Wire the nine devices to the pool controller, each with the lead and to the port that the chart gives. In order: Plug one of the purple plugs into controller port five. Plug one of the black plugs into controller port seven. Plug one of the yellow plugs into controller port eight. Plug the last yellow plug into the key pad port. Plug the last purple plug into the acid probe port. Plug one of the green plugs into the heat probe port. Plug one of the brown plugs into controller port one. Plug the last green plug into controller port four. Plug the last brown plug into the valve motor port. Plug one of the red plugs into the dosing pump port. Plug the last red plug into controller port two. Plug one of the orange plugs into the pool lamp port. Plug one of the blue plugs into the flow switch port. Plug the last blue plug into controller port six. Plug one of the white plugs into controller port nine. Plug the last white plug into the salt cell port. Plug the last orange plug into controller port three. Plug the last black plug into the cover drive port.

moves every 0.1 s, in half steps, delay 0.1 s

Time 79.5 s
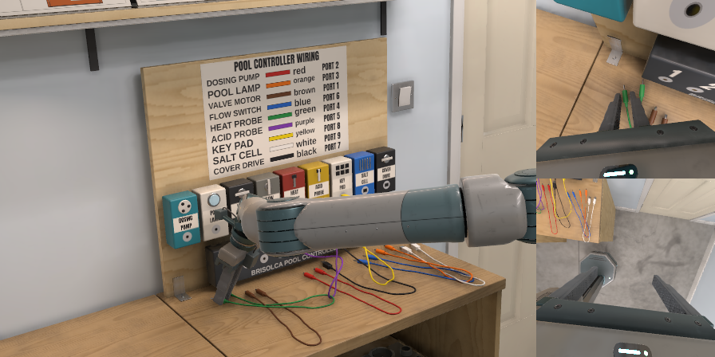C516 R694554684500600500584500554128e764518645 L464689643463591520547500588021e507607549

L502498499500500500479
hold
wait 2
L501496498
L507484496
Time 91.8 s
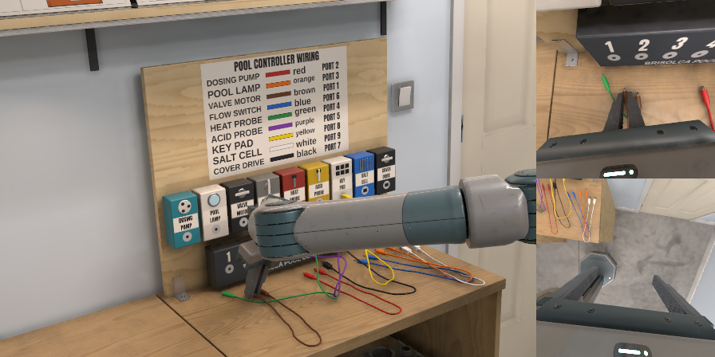C516 R694554684500600500584500554128e764518646 L483689649472590533577500564010e506608544

L509470487
L514448482
L514432482500502500500
L490428494500510500500
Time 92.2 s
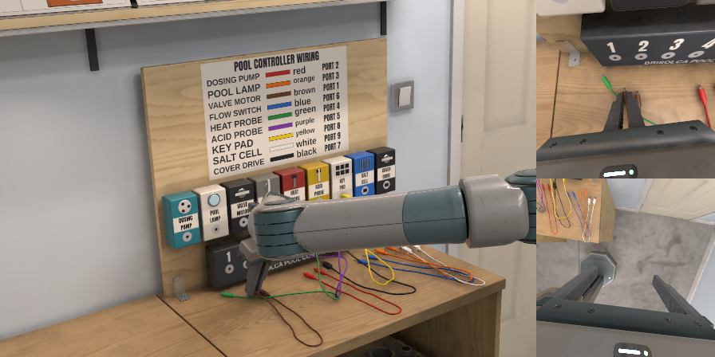C516 R694554684500600500584500554128e764518646 L483686648472590533577500564010e506606542

L465434515499518498500
L447460534498522499500e505484534
L444486546498520499500e509496551
L453502543e510502555
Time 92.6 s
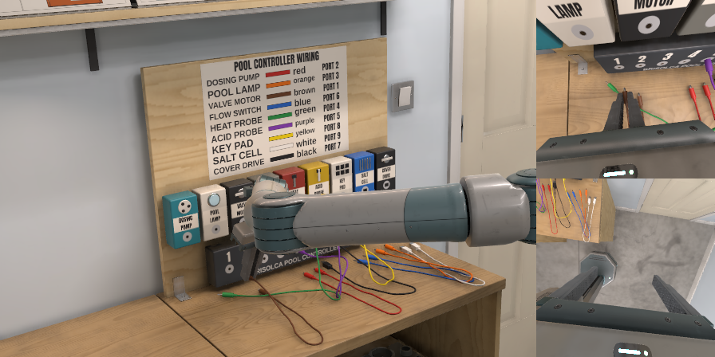C516 R694554684500600500584500554128e764518646 L480676649476591534581500558010e506602542

L469506533e509506543
L484502519e507504525
L494498508
hold
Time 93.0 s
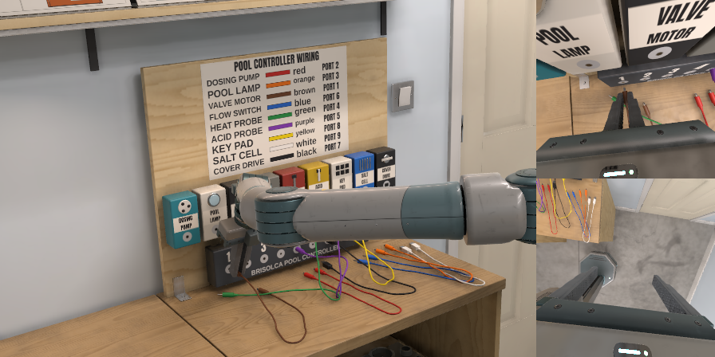C516 R694554684500600500584500554128e764518645 L474677655478591535584500554010e507602549

hold
hold
L497498505502502499500
L494498510
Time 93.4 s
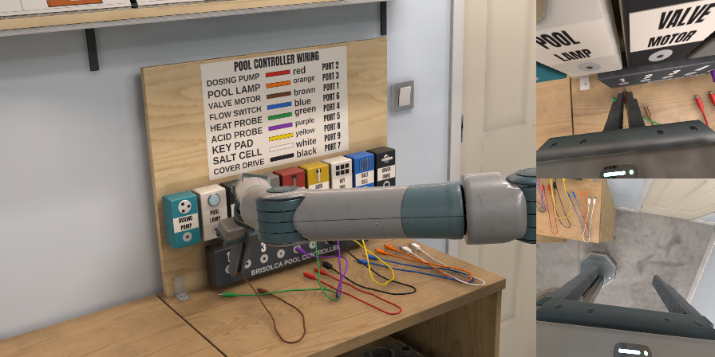C516 R694554684500600500584500554128e764518646 L473677655477591535584500554010e507603549

L490498517
L489498520
L487498522
L489498520
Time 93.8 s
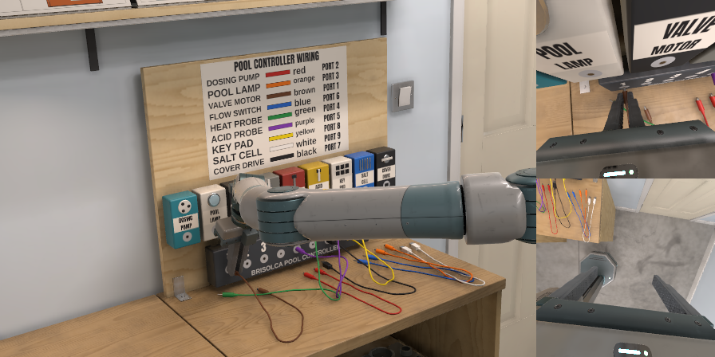C516 R694554684500600500584500554128e764518646 L472677657478591536585500553010e507603551

L487498522
L486498524
L485498522503500503500
hold
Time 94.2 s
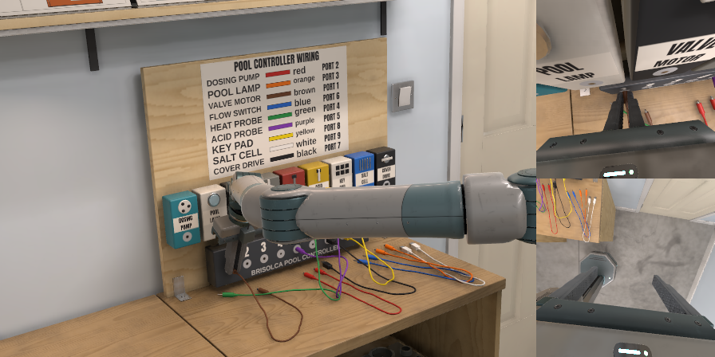C516 R694554684500600500584500554128e763518646 L471677659479591535585500553011e509604555

L494496508
L499496502
hold
L499496502
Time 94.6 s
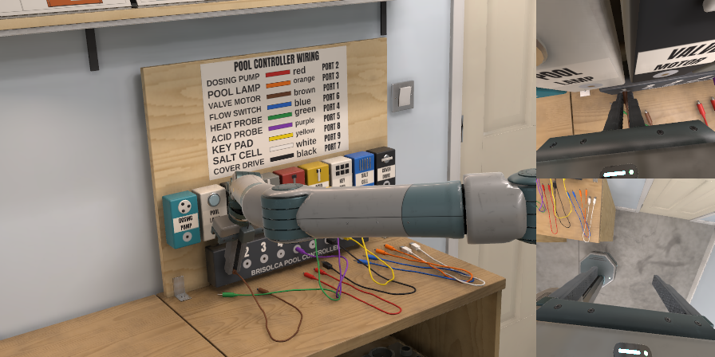C516 R694554684500600500584500554128e763518646 L471677659479592534585500553011e509604556

hold
L499496504
hold
hold
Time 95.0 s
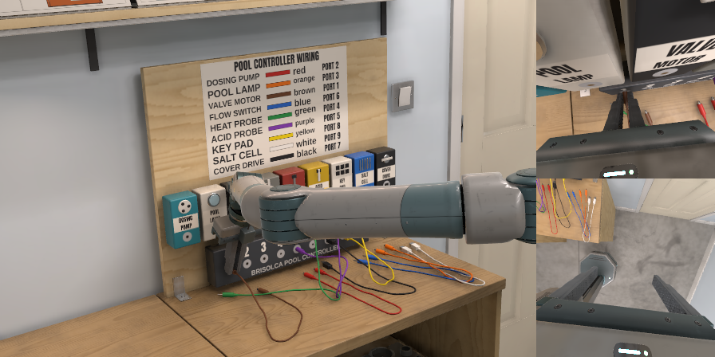C516 R694554684500600500584500554128e763518646 L471677659478591535585500553011e508604555

L501496502502500501510
L502494499
L506480492
L512462482502498501500
L522448472505490505500
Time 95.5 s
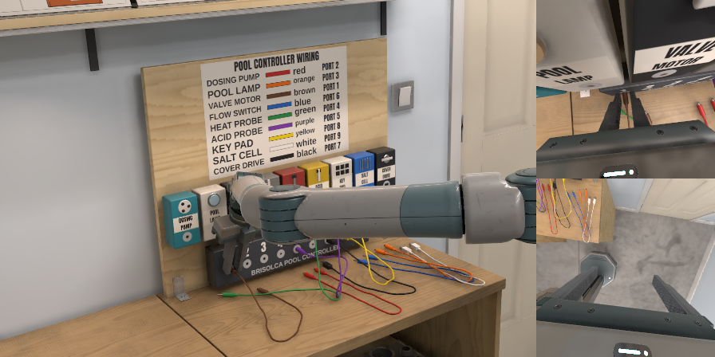C516 R694554684500600500584500553128e764518646 L471676659478591535585500553021e508603553

L530450465510480508500e487476450
L536466464515470511500e488480445
L537484466518462512479
L538496470518458514500
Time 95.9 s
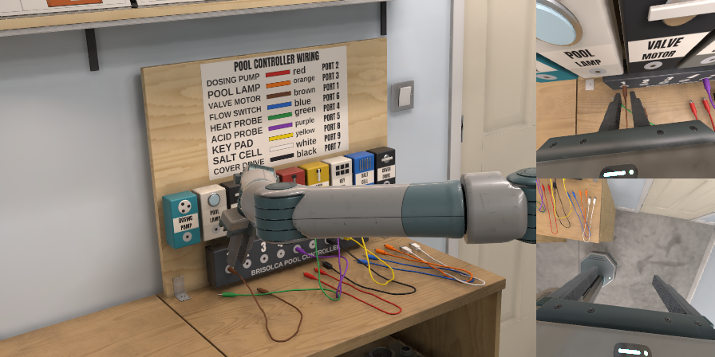C516 R694554684500600500584500554128e764518645 L474669655471588537580501560021e506600546

L538500472517458516500
L538500470517458518500
L537500468515458519500
L537500468516456521500
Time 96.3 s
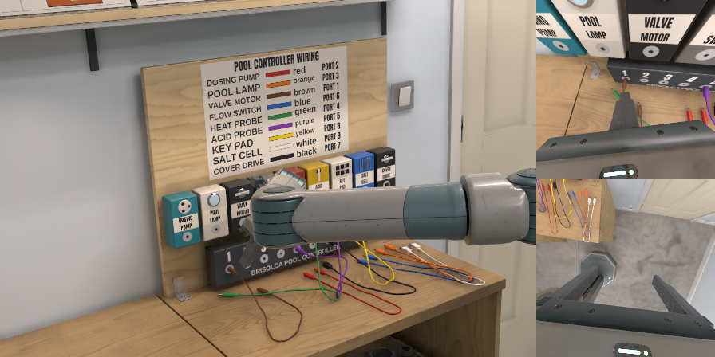C516 R694554684500600500584500554128e764518646 L480669650456582537564501576000e505601541

L535502468514458521500
L532518471512460522500
L526534473511464520500
L514556482508474514500e512540538
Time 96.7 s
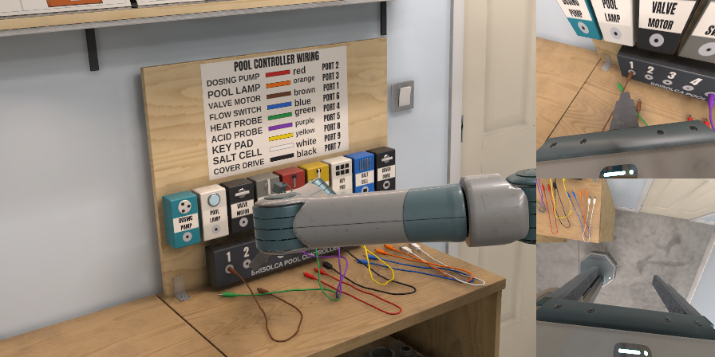C516 R694554684500600500584500554128e763518646 L486670645439573531545500589000e506605544

L498568492
L476566504
L462556512500498500500
L451536517
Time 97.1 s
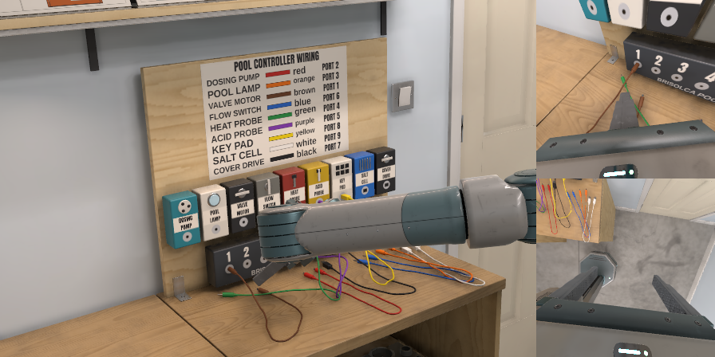C516 R694554684500600500584500554128e764518646 L485681644431568526535500594000e508612549

L447520518
L447508518
L447502518500500500524
L453500516e504498514
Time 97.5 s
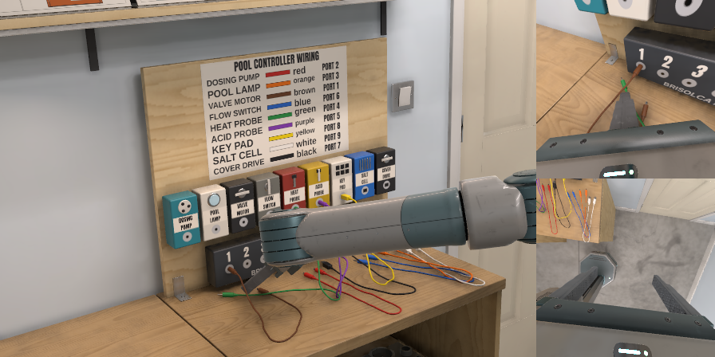C516 R694554684500600500584500554128e764518646 L478685647431568525534500594000e508613550

L462498514e503498512
L475498507e502498508
Le502500506
hold
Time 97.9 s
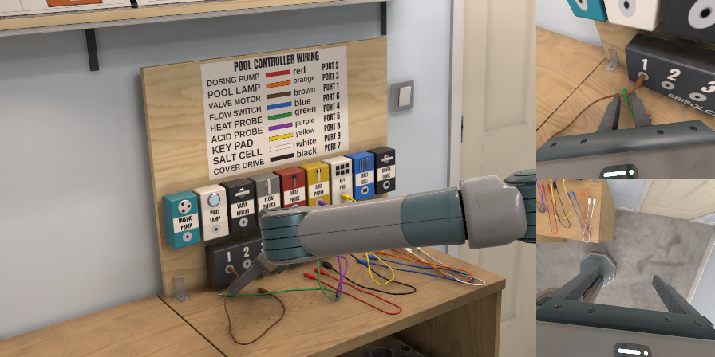C516 R694554684500600500584500554128e764518646 L471685649431568525534500594024e509613552

hold
hold
hold
hold
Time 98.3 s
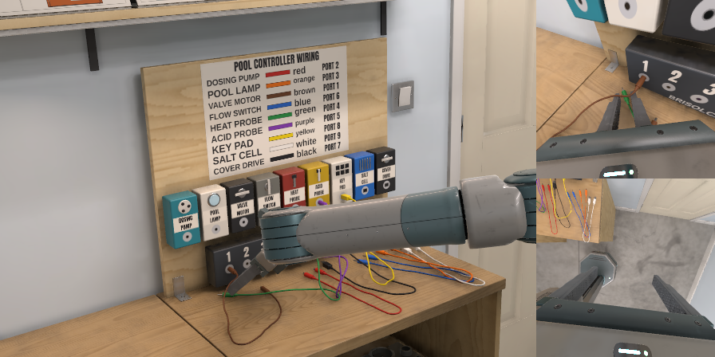C516 R694554684500600500584500554128e764518646 L471685649431568525534500594024e509613552

hold
hold
L492506502
L485512506
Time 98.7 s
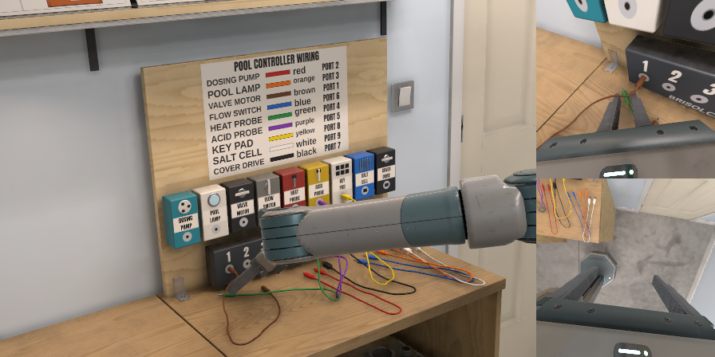C516 R694554684500600500584500554128e764518646 L471685649431568525534500594024e509613552

L482518509
L484514508
L489508505
L494502502
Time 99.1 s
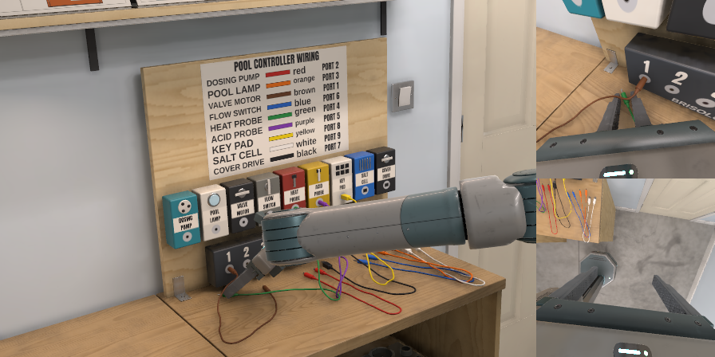C516 R694554684500600500584500554128e764518646 L468688651431568525534500594024e509614553

hold
L499498498500500500490
L499498498500500500490
L499498498500500500490
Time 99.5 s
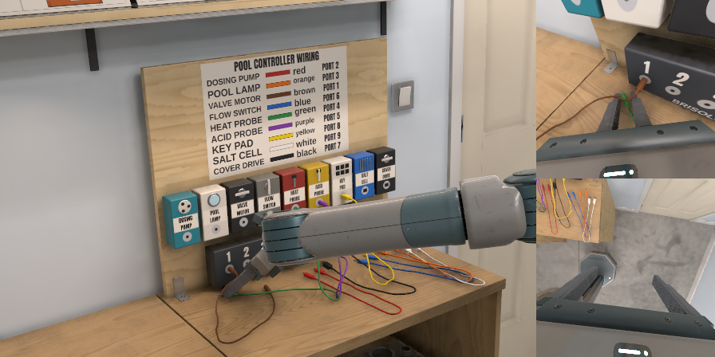C516 R694554684500600500584500554128e764518646 L468688651431568525534500594014e509615553

L499498498500500500493
L501498498500500500493
L501498498500500500494
L501498498500500500494
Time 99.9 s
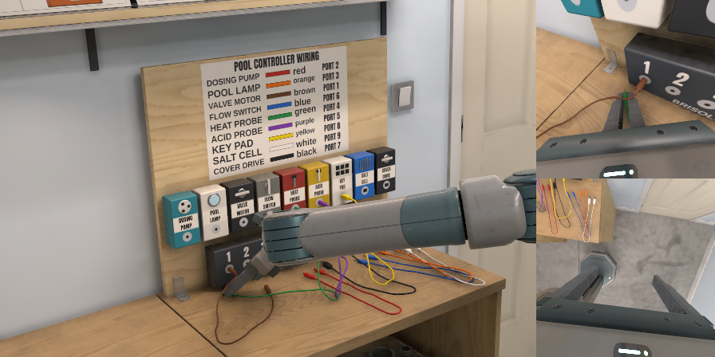C516 R694554684500600500584500554128e764518646 L467688651431568525534500594011e509615553

L499498498500500500495
hold
hold
hold
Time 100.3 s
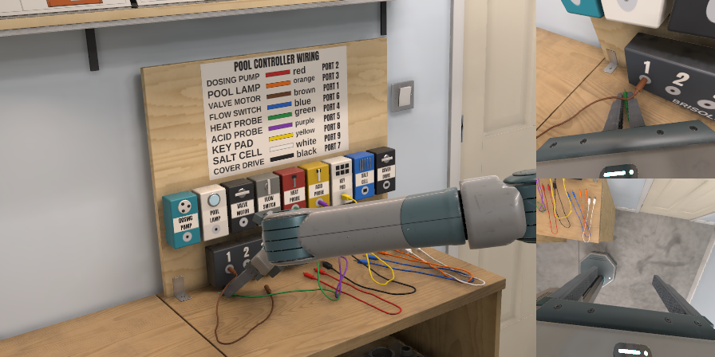C516 R694554684500600500584500554128e764518646 L467688651431568525534500594011e509615553

hold
L515492494
L532486488
L553476480e495488487
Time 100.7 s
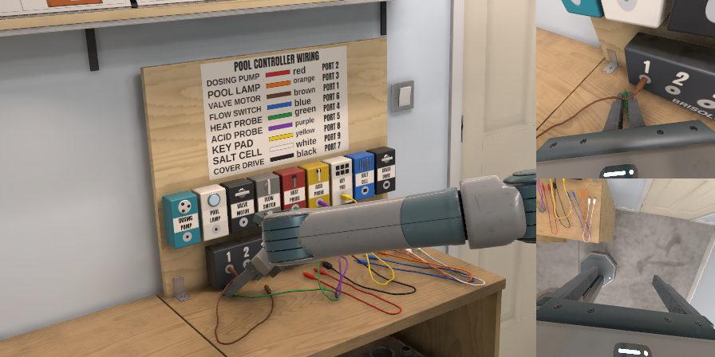C516 R694554684500600500584500554128e764518646 L468688651431568525534500594011e509614553

L570470474e494488483
L579466469e494486485
L583466468500500500500e495486487
L583464468
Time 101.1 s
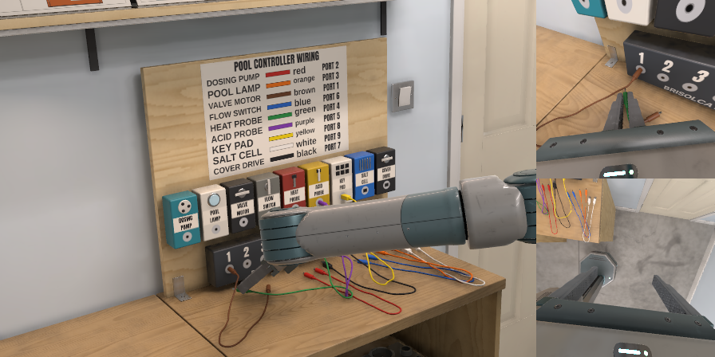C516 R694554684500600500584500554128e764518646 L479683647431568525535500594011e508613550

L585466468
L585464468
L585464468
L585462468
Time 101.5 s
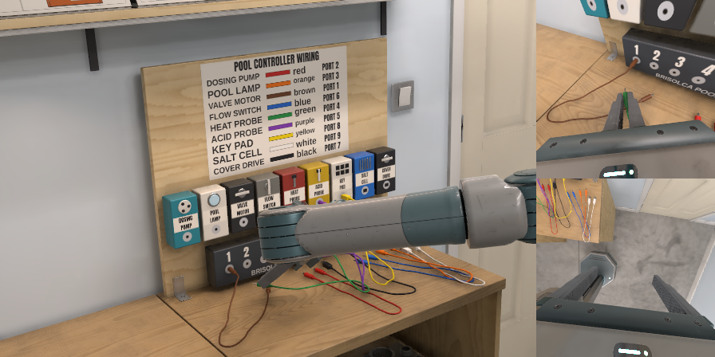C516 R694554684500600500584500554128e764518646 L493677642431568526535500594011e508611548

L584458474500504500500e500488508
L570446500500522500500e495472495
L554432533498546499500e491454482
L532422566498566499500e489448464
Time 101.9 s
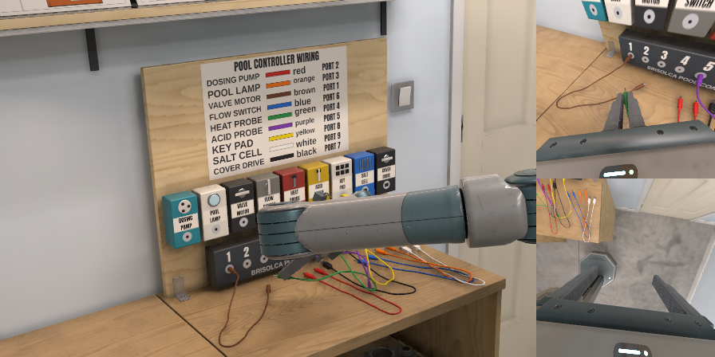C516 R694554684500600500584500554128e764518646 L504671640433568530540500592011e507609548

L515420589497578497500e485444450
L502440597499580496500e491460457
L494468597499572498500e493474473
Re497496503 L490514581502552499500e499500496
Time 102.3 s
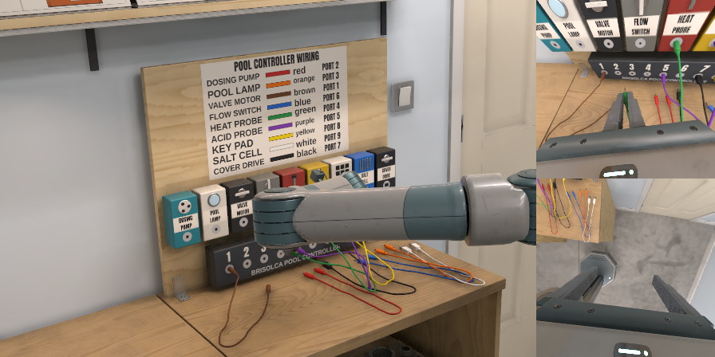C516 R694554684500600500584500554128e763518646 L507661653450570551573501569011e506601543

L488554565
L497570559
L505568559
L514556562
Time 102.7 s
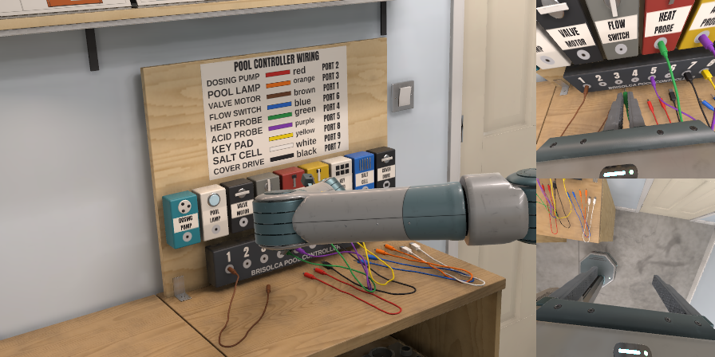C516 R694554684500600500584500554128e763518646 L505667664460570560583500555011e506602544

L516544562
L509532551
L500522539
L495512522
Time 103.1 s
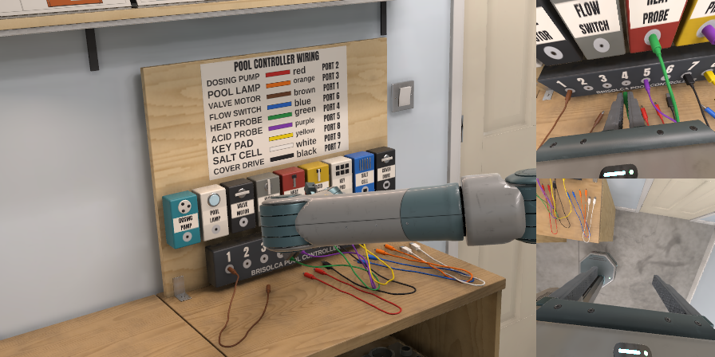C516 R694554684500600500584500554128e764518645 L507675674460570560583500555011e508608554

hold
hold
hold
L497496505
L495496512e504494514
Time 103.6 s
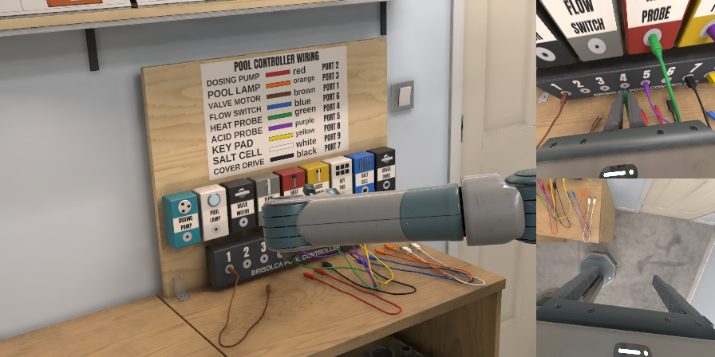C516 R694554684500600500584500554128e764518645 L506676676460569560583500555011e509609556

L490496519e505492519
L487498520
L489498515
L492498510500502500500
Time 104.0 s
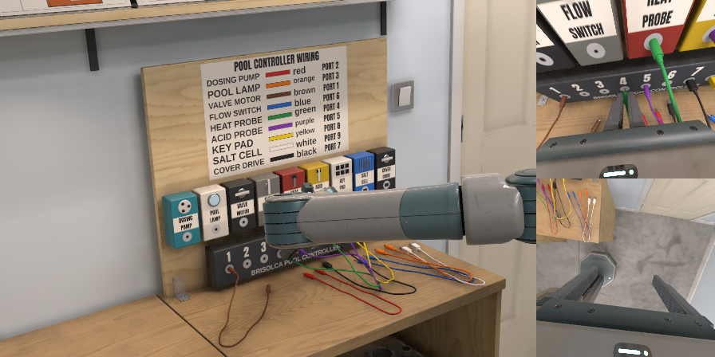C516 R694554684500600500584500554128e764518645 L505676679460570560583500555011e510608559

hold
hold
L499498502502500499500
hold
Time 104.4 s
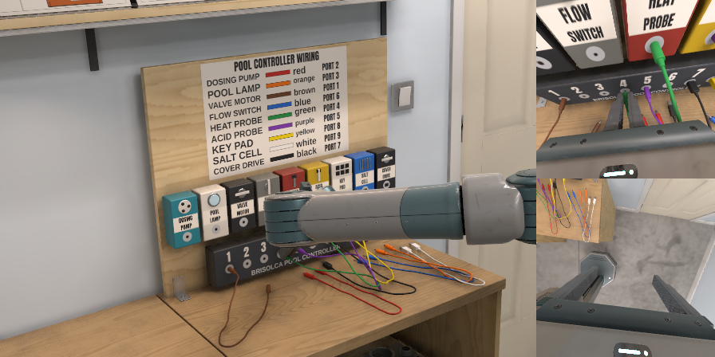C516 R694554684500600500584500554128e763518646 L504676679461570560584500555011e510608559

L496498507
L489498515
L485498522
L482496527
L482496527
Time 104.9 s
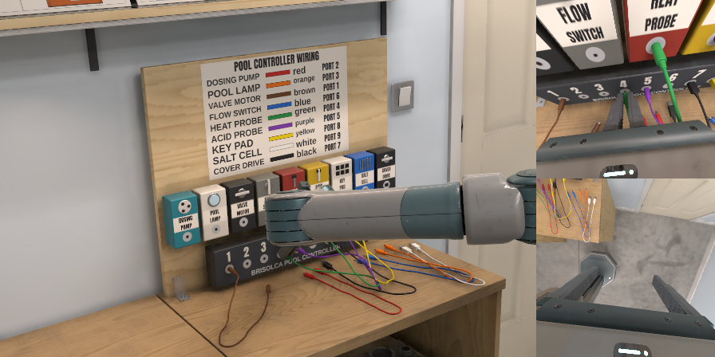C516 R695554684500600500584500554128e763518646 L504676680462571559584500555012e511608561

hold
L492496510
L497496503
L498496501
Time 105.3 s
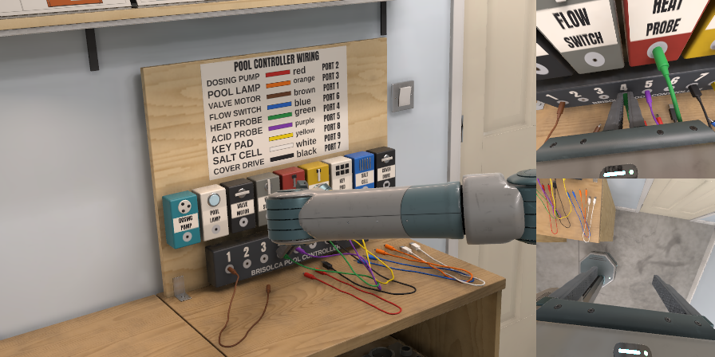C516 R694554684500600500584500554128e763518646 L503676681462571559584500555011e511607561

L500496500
hold
hold
hold
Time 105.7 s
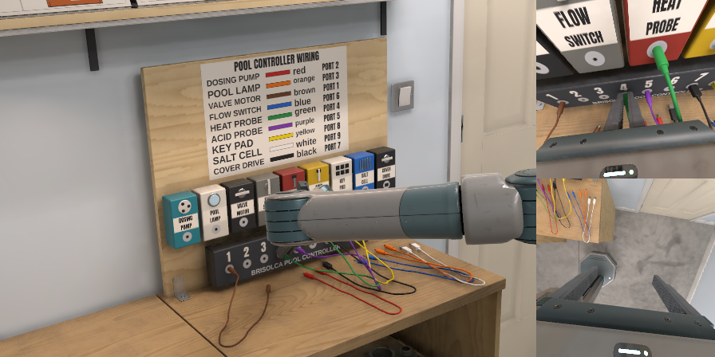C516 R694554684500600500584500554128e763518646 L503676681461570560584500555011e510608561

L501496502502500501510
hold
L499496502
hold
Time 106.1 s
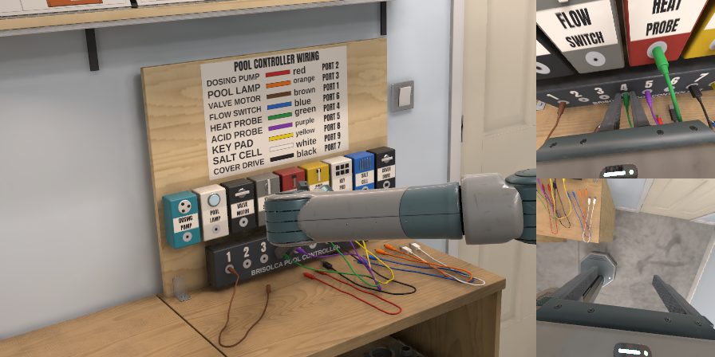C516 R694554684500600500584500554128e763518646 L503676681460570560583500555020e511608561

L503490495
L511476485
L521454470
L531432453e484460463
L536416441
